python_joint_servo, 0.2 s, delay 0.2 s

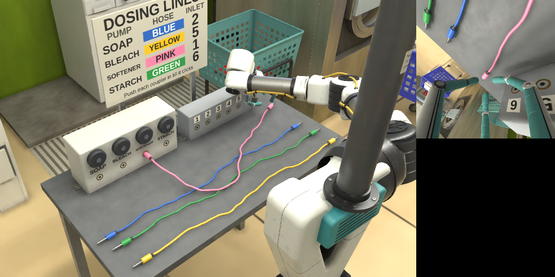R joints 69 42 -80 70 40 -90 8, 713 -516 68, 16 -59 -79, 92 38 -10, 36, tips 0 -25 200, 22 12 200, -21 12 199. Torso joints 429. Base. Camera -304 490 1024, 63 -46 -63, -59 -81 0
arm.servo_j([1.207, 0.731, -1.404, 1.230, 0.698, -1.576, 0.131])
arm.gripper.move(0.036)
arm.move_thumb(0.000, -0.025, 0.200)
arm.move_index(0.022, 0.012, 0.200)
arm.move_middle(-0.021, 0.012, 0.199)
torso.move(0.429)
base.move(0.000, 0.000, 0.000)

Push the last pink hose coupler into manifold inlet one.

arm.servo_j([1.197, 0.703, -1.405, 1.138, 0.694, -1.546, 0.140])
arm.move_index(0.021, 0.012, 0.200)
